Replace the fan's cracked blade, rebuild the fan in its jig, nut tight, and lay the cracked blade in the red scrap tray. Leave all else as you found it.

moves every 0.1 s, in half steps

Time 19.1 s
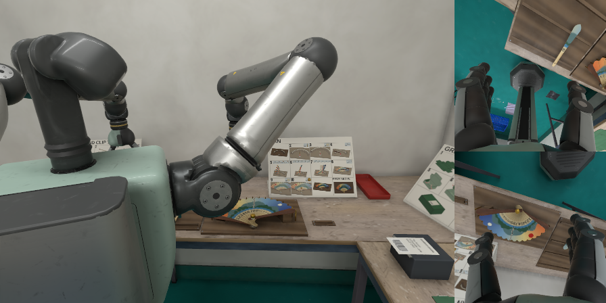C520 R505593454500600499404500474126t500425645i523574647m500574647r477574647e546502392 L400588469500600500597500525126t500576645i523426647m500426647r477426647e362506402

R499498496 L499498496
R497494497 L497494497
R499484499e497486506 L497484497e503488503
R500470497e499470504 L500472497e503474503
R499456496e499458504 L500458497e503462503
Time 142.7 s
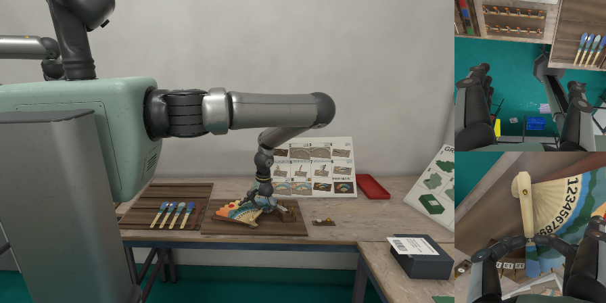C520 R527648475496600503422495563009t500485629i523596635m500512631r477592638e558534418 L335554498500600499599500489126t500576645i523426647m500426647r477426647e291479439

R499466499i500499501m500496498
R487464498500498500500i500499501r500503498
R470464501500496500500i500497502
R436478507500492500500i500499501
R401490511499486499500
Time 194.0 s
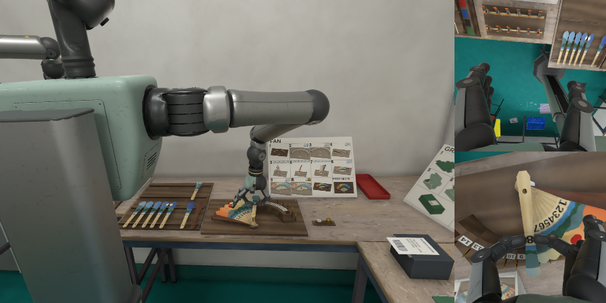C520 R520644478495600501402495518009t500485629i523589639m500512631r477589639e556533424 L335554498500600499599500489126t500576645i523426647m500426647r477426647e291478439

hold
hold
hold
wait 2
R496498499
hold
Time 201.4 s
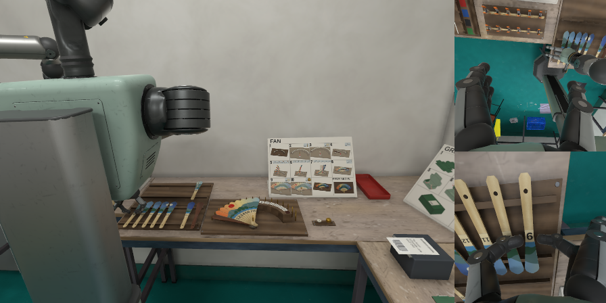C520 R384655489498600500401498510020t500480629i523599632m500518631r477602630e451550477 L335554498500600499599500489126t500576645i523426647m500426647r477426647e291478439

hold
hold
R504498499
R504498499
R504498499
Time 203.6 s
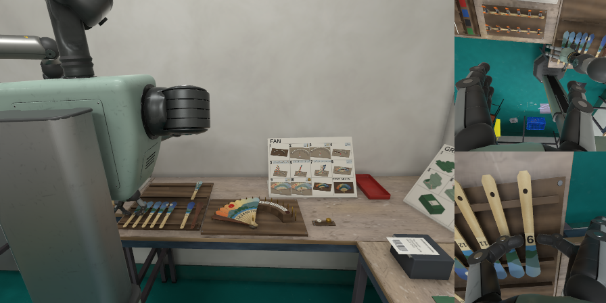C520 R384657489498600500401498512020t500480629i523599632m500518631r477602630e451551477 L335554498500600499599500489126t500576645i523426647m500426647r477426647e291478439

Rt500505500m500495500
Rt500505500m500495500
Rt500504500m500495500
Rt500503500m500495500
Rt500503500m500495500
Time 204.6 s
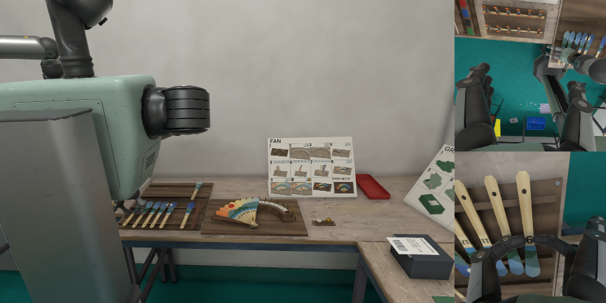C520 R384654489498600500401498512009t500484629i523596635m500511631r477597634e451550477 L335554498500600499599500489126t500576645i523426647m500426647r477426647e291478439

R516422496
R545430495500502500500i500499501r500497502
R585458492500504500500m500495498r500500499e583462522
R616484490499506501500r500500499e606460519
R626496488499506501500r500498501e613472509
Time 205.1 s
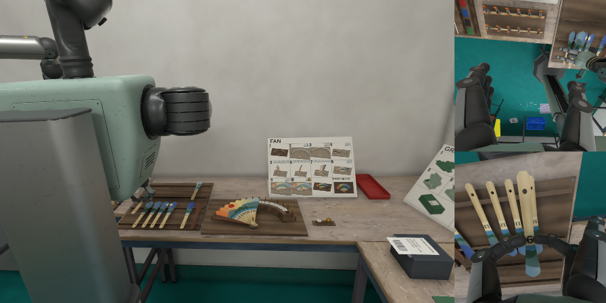C520 R400640488497600501401497514009t500485629i523595636m500512631r477592637e470539483 L335554498500600499599500489126t500576645i523426647m500426647r477426647e291478439

R626498485499506501500r500496503
R625498487500506500500
R625500487499506499500
R622500487500506500500e612488471
R623498488499506501500e613484461
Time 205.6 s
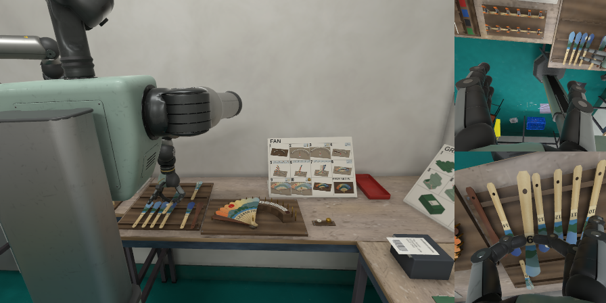C520 R434640485497600501402497520009t500485629i523595636m500512631r477589640e503536478 L335554498500600499599500489126t500576645i523426647m500426647r477426647e291478439

R623498488499506501500
R626500488500506500500
R625500487500506500500
R623498488500506500500
R622498487500506500500
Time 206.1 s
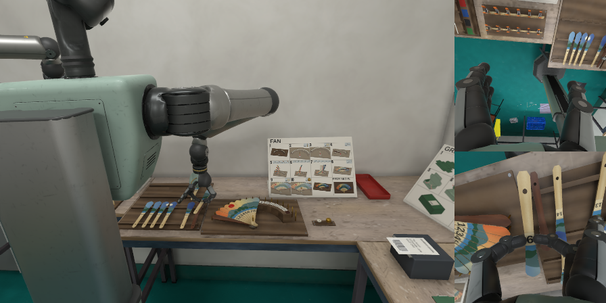C520 R467640482496600501403496525009t500485629i523595636m500512631r477589640e532533461 L335554498500600499599500489126t500576645i523426647m500426647r477426647e291478439

R622500487500506500500
R623500488500506500500
R622498490500506500500
R620498488500506500500
R619500487500506500500
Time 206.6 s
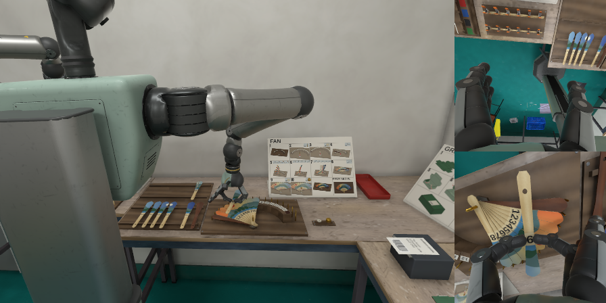C520 R500640480496600502405495531009t500485629i523595636m500512631r477589640e552531435 L335554498500600500599500489126t500576645i523426647m500426647r477426647e291478439

R619500487500506500500e535488424
R599506489500504500500
R562518495
R530522496500502500500
R510512499
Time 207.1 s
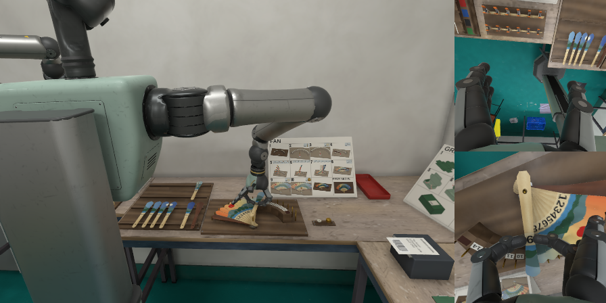C520 R522643478495600502406495533009t500485629i523595636m500512631r477589640e557531422 L336554498500600500599500489126t500576645i523426647m500426647r477426647e291478439

hold
hold
hold
hold
hold
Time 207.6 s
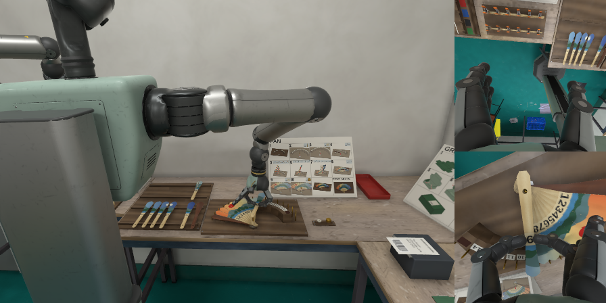C520 R522644478495600502406495534009t500485629i523595636m500512631r477589640e557531422 L335554498500600500599500489126t500576645i523426647m500426647r477426647e291478439

hold
hold
R497498500
hold
Rt500503499m500494496
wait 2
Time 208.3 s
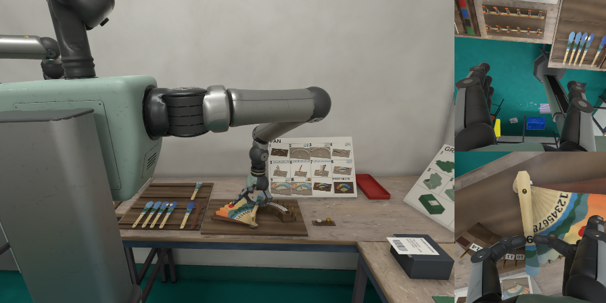C520 R522644478495600502406495534009t500485630i523595636m500511631r477589640e557531423 L335554498500600499599500489126t500576645i523426647m500426647r477426647e291478439

R499502496
R499508496
R499510499
R500510500
R499512499
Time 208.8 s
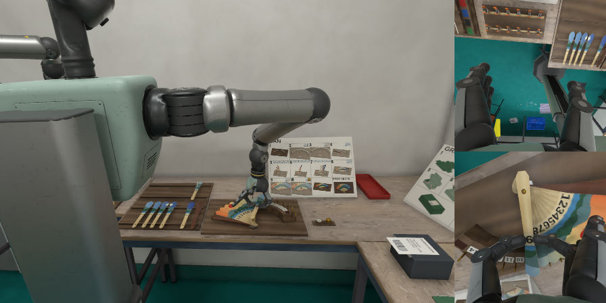C520 R522646478495600502406495534009t500485630i523595636m500511630r477589640e557532423 L335554498500600500599500489126t500576645i523426647m500426647r477426647e291478439

R500514497m500496498
R500516497
R500516500
R499514499
R500512497
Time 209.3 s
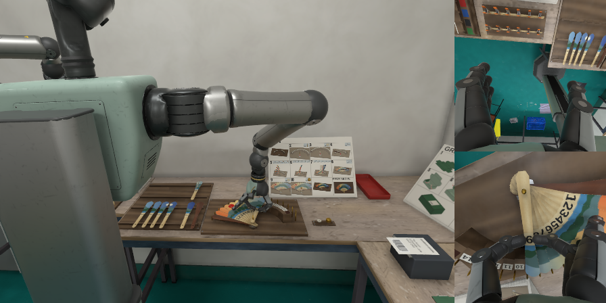C520 R522651478495600502406495534009t500485630i523595636m500511630r477589640e556533425 L335554498500600500599500489126t500576645i523426647m500426647r477426647e291478439

hold
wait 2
Rt500501499m500497499
Rt500500499m500499500
Rt500499500m500501500
Rt500499500
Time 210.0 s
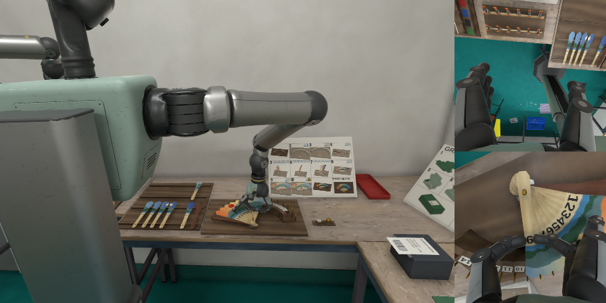C520 R522652478495600502406495534009t500485629i523595636m500512631r477589640e556534425 L335554498500600499599500489126t500576645i523426647m500426647r477426647e291478439

R499500499t500498500m500502500
Rt500498500m500502500
Rt500495500m500506500r500501499
Rt500497500m500507500
hold
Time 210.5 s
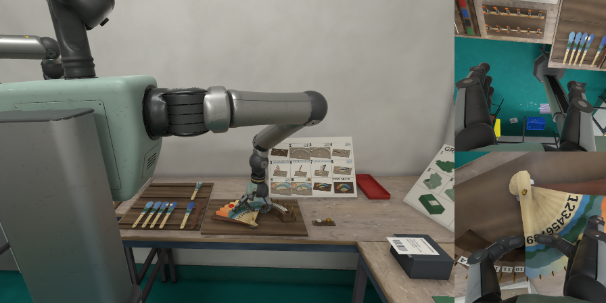C520 R522652478495600502406495534019t500481629i523595636m500517630r477589639e556534425 L335554498500600499599500489126t500576645i523426647m500426647r477426647e291478439

Rm500502500
hold
Rm500499500
Ri500501499r500501500
Ri500503497r500505497
Ri500505496r500508494
R500486497i500504497r500509493
R499466499i500504497r500508494
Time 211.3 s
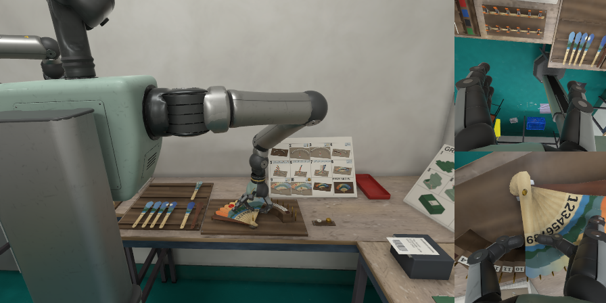C520 R522651478495600502406495534020t500480629i523597634m500518630r477597634e556534425 L335554498500600499599500489126t500576645i523426647m500426647r477426647e291478439

R480450500500498500500i500504496r500505496
R449446502500496500500i500504496r500503498
R418456505500496500500e484484544
R395478508499494499500i500502498
R383494509499494499500r500501499
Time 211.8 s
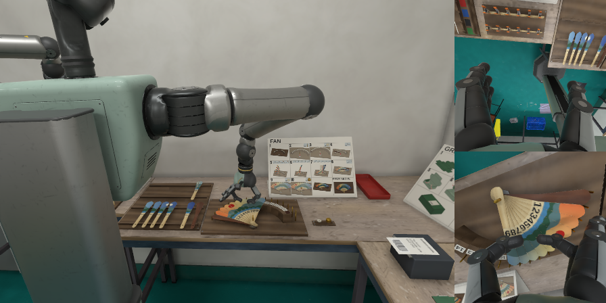C520 R506640479495600502405495531020t500480629i523597634m500518630r477601631e554530431 L335554498500600500599500489126t500576645i523426647m500426647r477426647e291478439

R380500509499494499500
R381500508500492500500
R381498508501492499500e430508594
R380498506500494500500e419506594
R381498508500494500500
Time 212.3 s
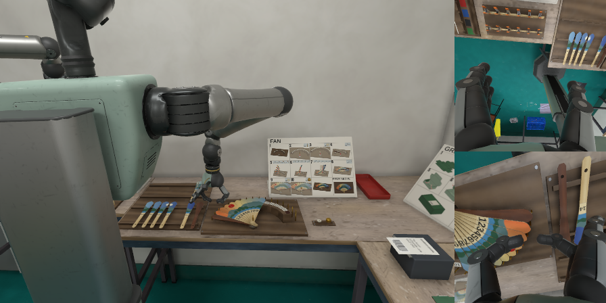C520 R474640482496600501403496525020t500480629i523596635m500518630r477601631e537533456 L335554498500600500599500489126t500576645i523426647m500426647r477426647e291478439

R383500509500494500500
R380498509500492500500
R381498508500492500500e393512566
R384498508501494499500e391508557
R381498508501494499500e385512549
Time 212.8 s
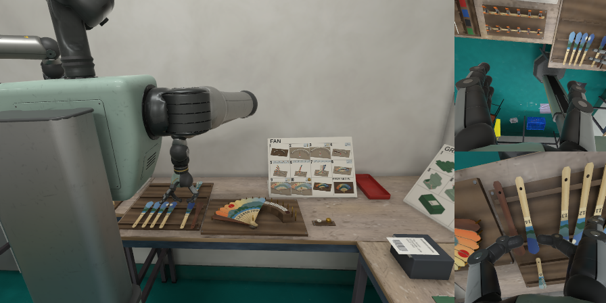C520 R441640484497600501402497519020t500480629i523596635m500518630r477601631e510537475 L335554498500600499599500489126t500576645i523426647m500426647r477426647e291478439

R383498506500492500500e388512537
R383498506500492500500e385510529
R384498508500494500500e382508520
R387502508500494500500
R387506508501494501500
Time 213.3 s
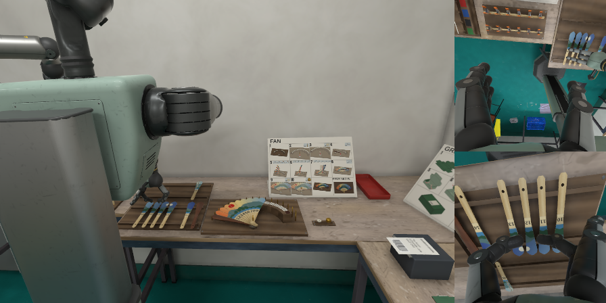C520 R409641487498600499401498512020t500480629i523596635m500518630r477601630e478539483 L335554498500600500599500489126t500576645i523426647m500426647r477426647e291478439

R408522506503494500500
R439546504
R470558501501498501500
R492556500
R503540500
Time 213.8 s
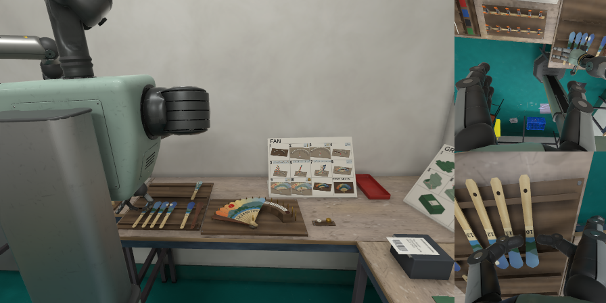C520 R394652488498600500400498509020t500480629i523596635m500518630r477601630e461548480 L335554498500600500599500489126t500576645i523426647m500426647r477426647e291478439

R503516497
hold
hold
R501498499
hold
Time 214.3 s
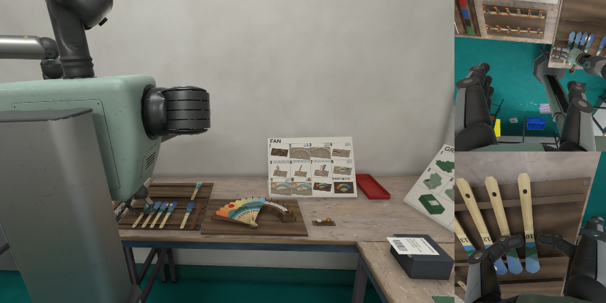C520 R394655488498600500400498509020t500480629i523596635m500518630r477601630e461549480 L335554498500600500599500489126t500576645i523426647m500426647r477426647e291478439

hold
R504498499
R506498497
hold
hold
hold
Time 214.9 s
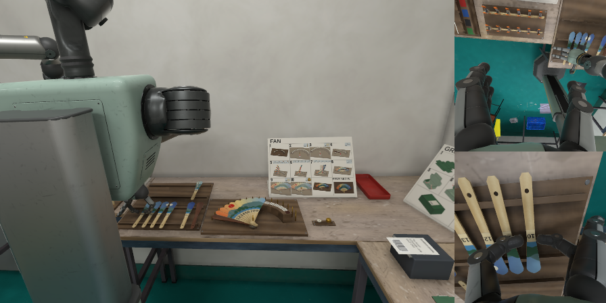C520 R394655488498600500400498509020t500480629i523596635m500518630r477601630e462549480 L335554498500600499599500489126t500576645i523426647m500426647r477426647e291478439

R501504499
R499510499
R499512499
R501510499
hold
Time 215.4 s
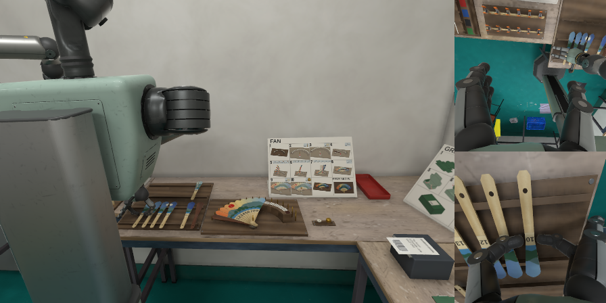C520 R394657488498600500400498509020t500480629i523596635m500518630r477601630e461551479 L335554498500600499599500489126t500576645i523426647m500426647r477426647e291478439

R503500497
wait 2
Rt500504500i500507494m500497500
Rt500505500m500495500
Rt500505500
Rt500504500m500495500
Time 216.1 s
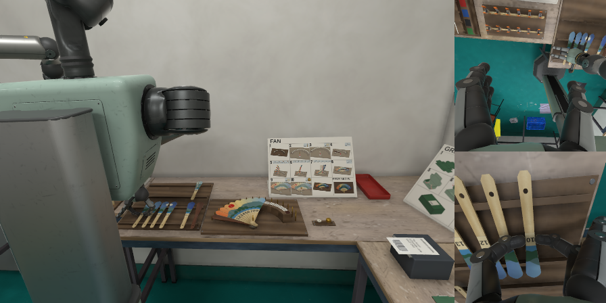C520 R394657488498600500400498509012t500484629i523601631m500514630r477601630e461551479 L335554498500600499599500489126t500576645i523426647m500426647r477426647e291478439

Rt500503500m500495500
Rt500501500m500498500
Rt500500498i500500499m500497498r500500499
Rt500501498i500497502r500498502
R501488499t500502498i500496503m500496498r500496503
R500466497i500498502r500497502e499476507
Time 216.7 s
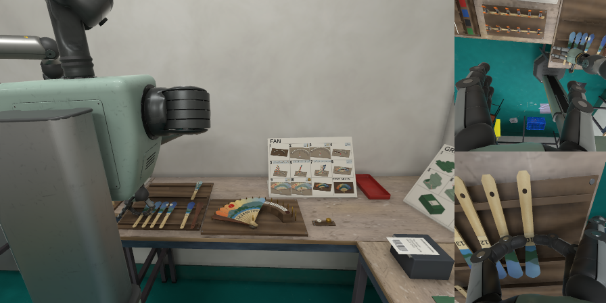C520 R394657488498600500400498509009t500485629i523596635m500512630r477598633e461550479 L335554498500600499599500489126t500576645i523426647m500426647r477426647e291478439

R504444496i500499500r500498502
R510424496r500495503
R537428495500504500500
R578454491500508500500
R608480490500510500500r500496502e602486504
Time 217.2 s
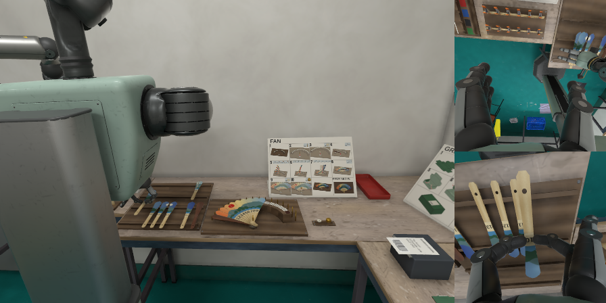C520 R402641487498600501401497512008t500485628i523590639m500511630r477592637e472541483 L335554498500600500599500489126t500576645i523426647m500426647r477426647e291478439

R620492488499510501500e613488495
R620498488499510501500e613490487
R618500485500510500500e610494478
R616500487500512500500e606490471
R619500487500512500500
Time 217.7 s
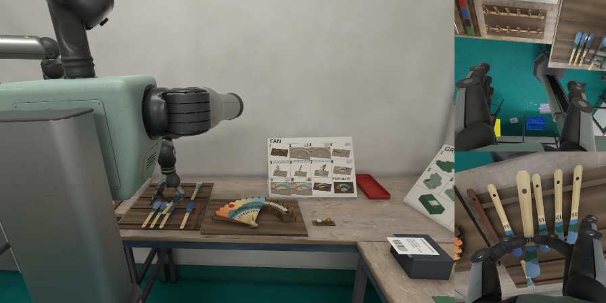C520 R434640484497600501403497522008t500485628i523590639m500511630r477589639e504538478 L335554498500600499599500489126t500576645i523426647m500426647r477426647e291478439

R617498488499510501500
R622498487499510501500
R619500487500510500500
R619500487500510500500e594484430
R617498488500512500500e584482426
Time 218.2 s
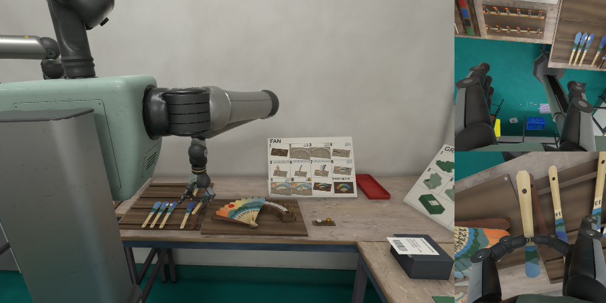C520 R466641482496600502405496531008t500485628i523590639m500511630r477589639e532535461 L335554498500600499599500489126t500576645i523426647m500426647r477426647e291478439

R617498488500512500500e581484417
R619500487500510500500
R619500487500510500500
R617498488500512500500
R616498490500512500500
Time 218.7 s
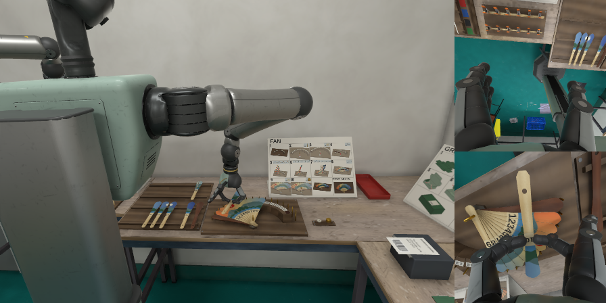C520 R498640479496600502409496541008t500485628i523590639m500511630r477589639e551532436 L335554498500600499599500489126t500576645i523426647m500426647r477426647e291478439

R615498488500510500500
R610498487500510500500
R592506488500508500500e519492448
R558520493501506499500
R530522499
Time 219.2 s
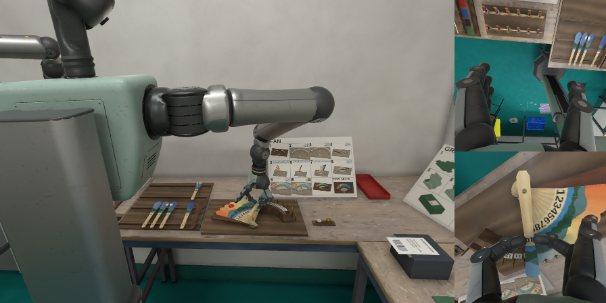C520 R524642476496600503413495548008t500485628i523590639m500511630r477589639e558531420 L336554498500600500599500489126t500576645i523426647m500426647r477426647e291478439

R509512497
R500502497500500500500
hold
hold
hold
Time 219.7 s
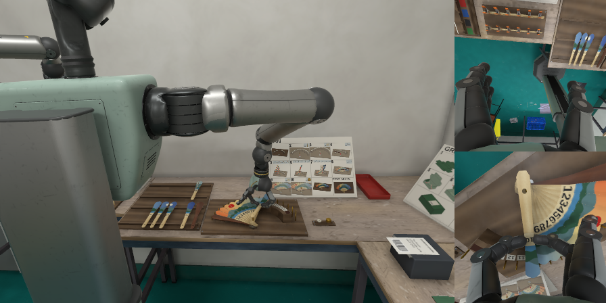C520 R525644476496600503413495549008t500485628i523590639m500511630r477589639e558531419 L335554498500600500599500489126t500576645i523426647m500426647r477426647e291478439

hold
Rt500502500m500496497r500500501
hold
R496498499
hold
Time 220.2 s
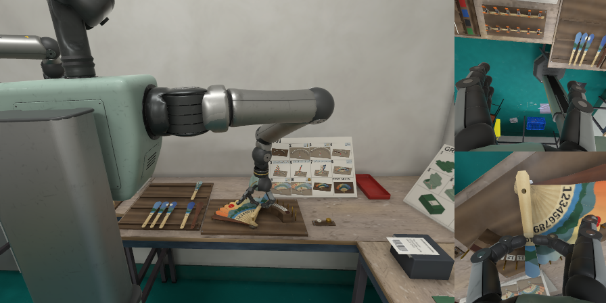C520 R525644476496600502413495549008t500485629i523590639m500511630r477589639e558531419 L335554498500600499599500489126t500576645i523426647m500426647r477426647e291478439

R496498499
hold
hold
R500500500
R499502501
R497506500
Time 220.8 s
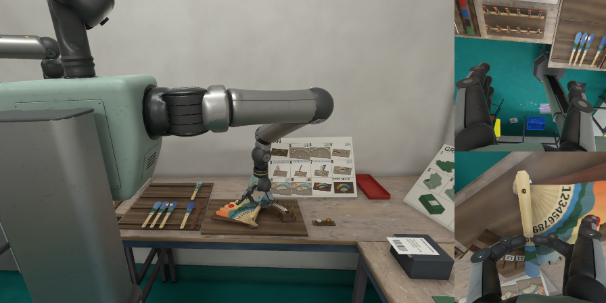C520 R525645477496600502413495549008t500485630i523590639m500511630r477589640e558531420 L335554498500600500599500489126t500576645i523426647m500426647r477426647e291478439

R499508499
R499512499
R500514500
R501516499
R500516497m500497499
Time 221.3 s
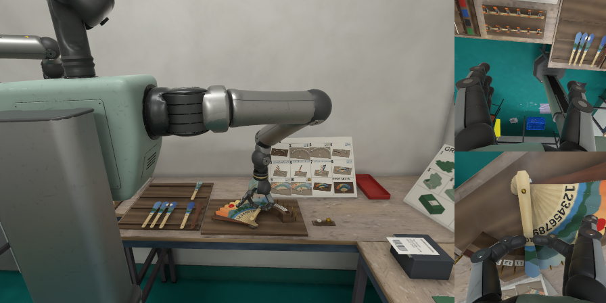C520 R525648477496600502413495549008t500485630i523590639m500511630r477589640e557533422 L335554498500600500599500489126t500576645i523426647m500426647r477426647e291478439

R499516499
R499512499
R500506497
hold
hold
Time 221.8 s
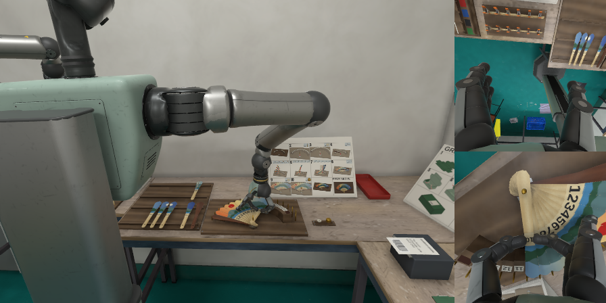C520 R525651477496600502413495549008t500485629i523590639m500511630r477589640e557534423 L335554498500600500599500489126t500576645i523426647m500426647r477426647e291478439

hold
Ri500504497
Rt500501500i500501499m500499500
Rt500499500i500501500m500501500
hold
Rt500498500m500501500
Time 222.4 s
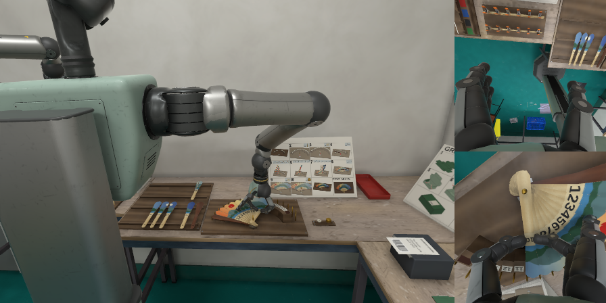C520 R525651477496600502413495549009t500485629i523590639m500512631r477589640e557534423 L335554498500600499599500489126t500576645i523426647m500426647r477426647e291478439

Rt500498500i500501500m500502500
Rt500496500i500498501m500504500
Ri500504497m500505500r500505497
Ri500506496r500509493
Ri500513490r500509493
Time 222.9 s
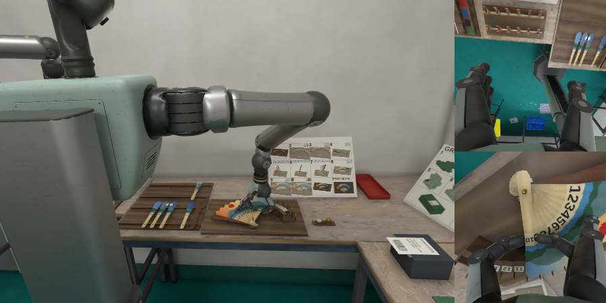C520 R525651477496600502413495549018t500481629i523593637m500517631r477595636e557534423 L335554498500600499599500489126t500576645i523426647m500426647r477426647e291478439

Ri500509493r500504497
Ri500506495
Ri500504496r500504497
Rr500504496
Ri500503497r500504496
R499496499
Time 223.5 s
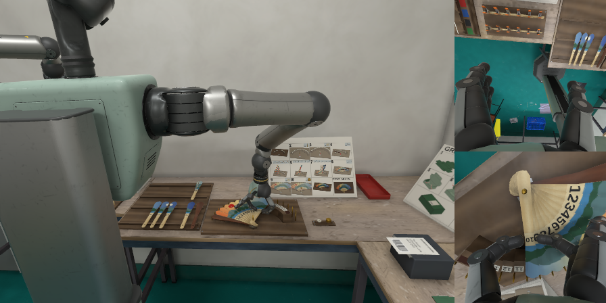C520 R525651477496600502413495549019t500481629i523599633m500517631r477598633e557534423 L335554498500600499599500489126t500576645i523426647m500426647r477426647e291478439

R499476499r500505496
R490456499500498500500
R459448501500496500500r500503498
R424454505500492500500r500503497
R395472508499490499500i500504496e478494563
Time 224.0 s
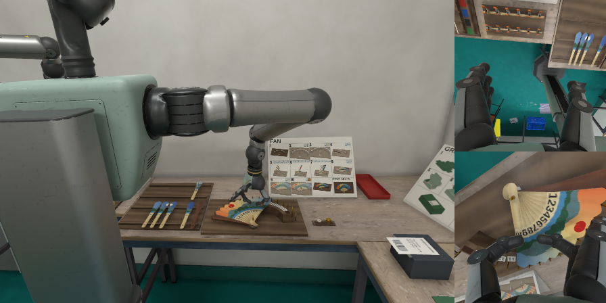C520 R516642477495600503411495546019t500481629i523600632m500517631r477601631e557532423 L336554498500600500599500489126t500576645i523426647m500426647r477426647e291478439

R381488510499488499500e462496590
R377498512499488499500
R377500509499488499500
R377498506500488500500
R380498506500488500500e424508594
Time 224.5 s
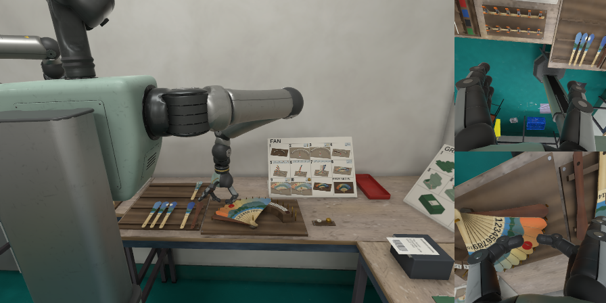C520 R483640480496600501407496536019t500481629i523600632m500517631r477603629e544533448 L335554498500600499599500489126t500576645i523426647m500426647r477426647e291478439

R378498507500488500500
R377498509500486500500
R374500509500486500500
R377500509501488499500e389512573
R377498509501488499500e386506564
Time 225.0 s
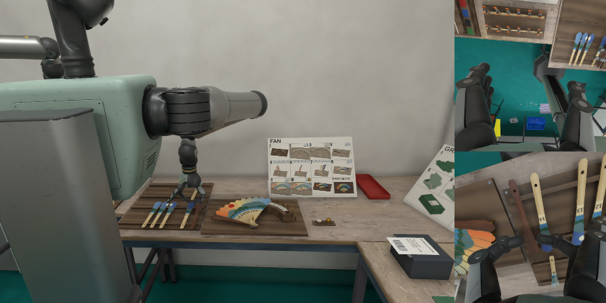C520 R450641483497600501403497525019t500481629i523600632m500517631r477603629e518536471 L335554498500600499599500489126t500576645i523426647m500426647r477426647e291478439

R378498507500488500500
R380498509500488500500
R378500507500488500500
R380502509500488500500e377508523
R388510509500488500500
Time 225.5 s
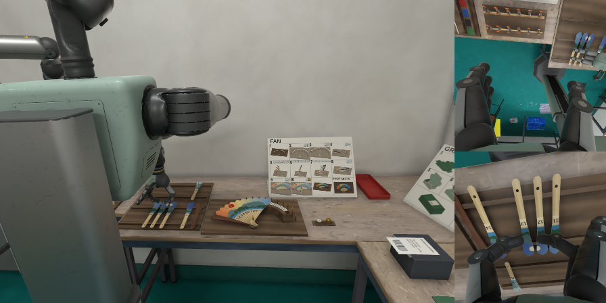C520 R416641486498600500401498514019t500481629i523600632m500517631r477603629e485539482 L335554498500600500599500489126t500576645i523426647m500426647r477426647e291478439

R417532506503492500500
R448556501501494501500
R479558501
R497550500
R504528499
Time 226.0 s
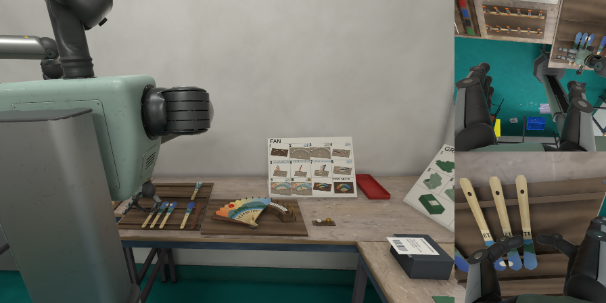C520 R403653487498600500400498509019t500481629i523600632m500517631r477603629e470548481 L335554498500600500599500489126t500576645i523426647m500426647r477426647e291478439

hold
hold
R501498499
hold
R506504500
